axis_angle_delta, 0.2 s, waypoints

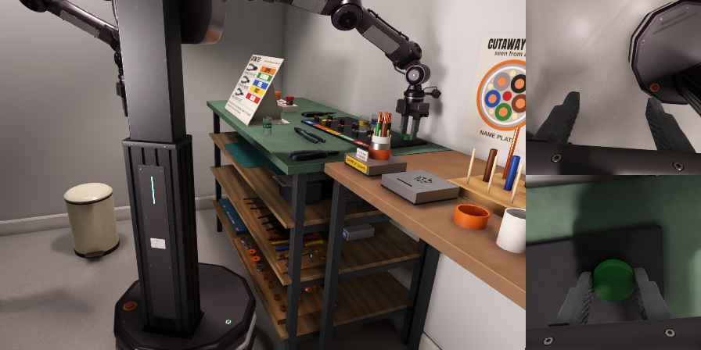R 292 -754 877, 0 0 -100, -86 -51 0, 40. L 232 277 905, 0 0 -100, -50 -87 0, 66. Base. Camera -1044 -481 1187, 92 17 -35, 19 -98 2

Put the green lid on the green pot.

right position: -1.0 0.8 3.6; rotation: 0.28 -0.88 -0.38 0.1; gripper: 3.0
left position: 0.0 0.3 -0.1; rotation: -0.95 0.11 0.28 0.1
base: 0.0 0.0 0.0
